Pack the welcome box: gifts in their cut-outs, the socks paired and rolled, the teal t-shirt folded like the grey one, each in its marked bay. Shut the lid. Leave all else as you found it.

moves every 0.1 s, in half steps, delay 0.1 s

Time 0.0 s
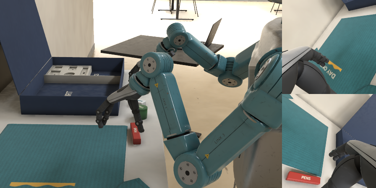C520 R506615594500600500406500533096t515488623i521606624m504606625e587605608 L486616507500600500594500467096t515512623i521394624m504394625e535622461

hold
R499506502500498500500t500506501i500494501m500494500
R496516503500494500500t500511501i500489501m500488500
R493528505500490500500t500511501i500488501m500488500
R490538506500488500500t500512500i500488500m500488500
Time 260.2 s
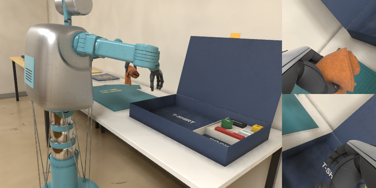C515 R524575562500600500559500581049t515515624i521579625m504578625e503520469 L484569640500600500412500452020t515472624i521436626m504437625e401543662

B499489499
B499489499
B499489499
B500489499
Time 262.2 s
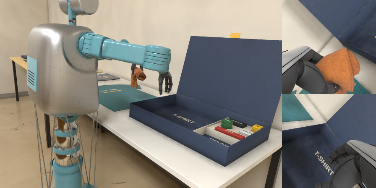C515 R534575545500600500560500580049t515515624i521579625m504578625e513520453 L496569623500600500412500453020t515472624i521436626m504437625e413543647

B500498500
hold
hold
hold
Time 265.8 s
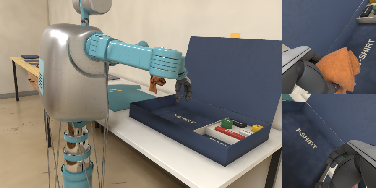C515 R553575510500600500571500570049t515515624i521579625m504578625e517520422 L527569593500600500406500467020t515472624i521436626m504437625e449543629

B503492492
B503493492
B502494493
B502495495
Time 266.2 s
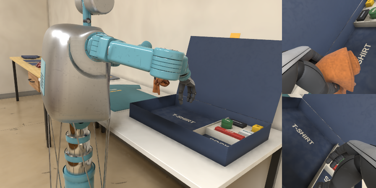C515 R556575504500600500573500568049t515515624i521579625m504578625e518520417 L532569587500600500405500470020t515472624i521436626m504437625e455543626

B501497497
B500498498
hold
B501499499
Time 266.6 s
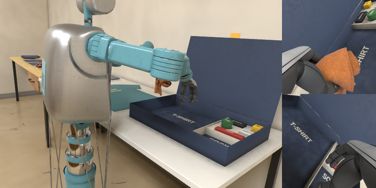C515 R557575501500600500574500567049t515515624i521579625m504578625e518520415 L534569585500600500404500471020t515472624i521436626m504437625e458543624

B501498497
B502496496
B502494494
B502493493
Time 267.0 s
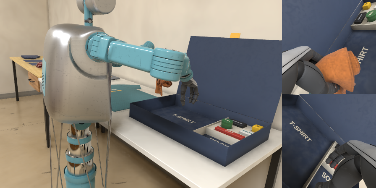C515 R558575499500600500575500567049t515515624i521579625m504578625e518520413 L535569583500600500404500472020t515472624i521436626m504437625e459543623

B502493492
B503492491
B503491490
B503490490
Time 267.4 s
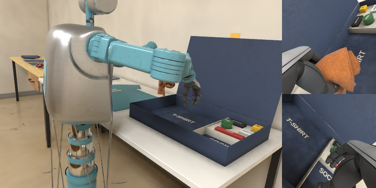C515 R559575494500600500576500565049t515515624i521579625m504578625e518520409 L539569578500600500403500474020t515472624i521436626m504437625e465543620

B503490490
B503491490
B503492490
B503492491
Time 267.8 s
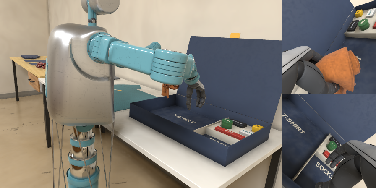C515 R562575486500600500578500562049t515515624i521579625m504578625e517520402 L545569571500600500403500477020t515472624i521436626m504437625e471543615

B503492492
B502493493
B502495495
B502496496
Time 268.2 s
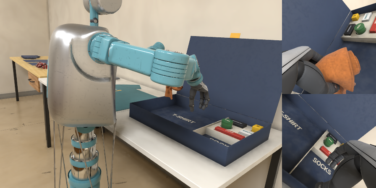C515 R564575480500600500580500560049t515515624i521579625m504578625e517520397 L549569565500600500402500480020t515472624i521436626m504437625e476543611

hold
B500499499
B500499499
B501498498
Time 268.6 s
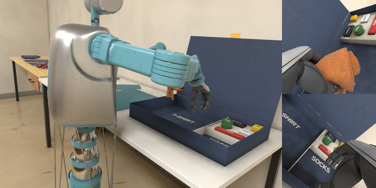C515 R565575478500600500580500560049t515515624i521579625m504578625e517520396 L550569563500600500402500480020t515472624i521436626m504437625e478543610

B501497496
B501495494
B502494493
B503493493
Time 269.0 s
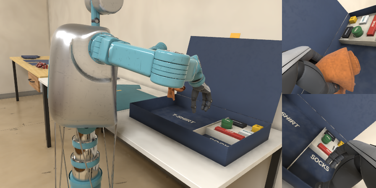C515 R565575475500600500581500559049t515515624i521579625m504578625e517520394 L551569561500600500402500482020t515472624i521436626m504437625e480543608

B503492492
B503491491
B503490490
B503490489
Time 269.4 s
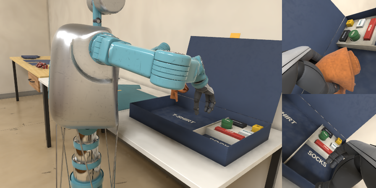C515 R567575469500600500582500557049t515515624i521579625m504578625e516520389 L555569555500600500401500484020t515472624i521436626m504437625e485543604

B503491490
B503491490
B503492491
B503492492
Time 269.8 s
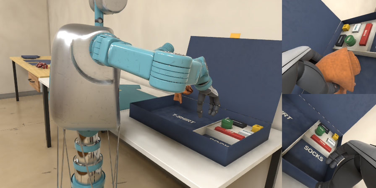C515 R568575461500600500584500554049t515515624i521579625m504578625e515520383 L560569548500600500401500487020t515472624i521436626m504437625e491543599

B502493493
B499503502
hold
hold
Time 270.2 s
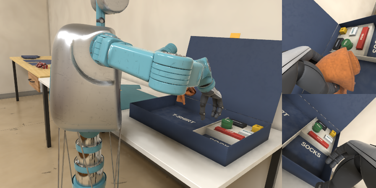C515 R570575456500600500585500552049t515515624i521579625m504578625e515520380 L562569543500600500401500489020t515472624i521436626m504437625e494543597

hold
hold
hold
hold
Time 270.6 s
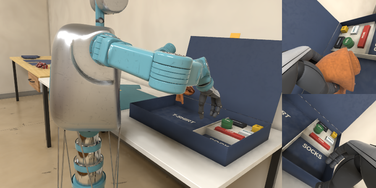C515 R569575459500600500585500553049t515515624i521579625m504578625e515520381 L561569545500600500401500488020t515472624i521436626m504437625e493543598

hold
hold
hold
hold
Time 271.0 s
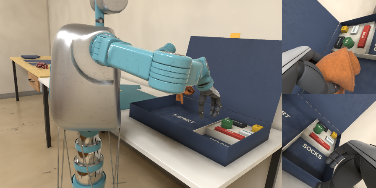C515 R569575459500600500585500553049t515515624i521579625m504578625e515520381 L561569546500600500401500488020t515472624i521436626m504437625e493543598

hold
hold
hold
hold
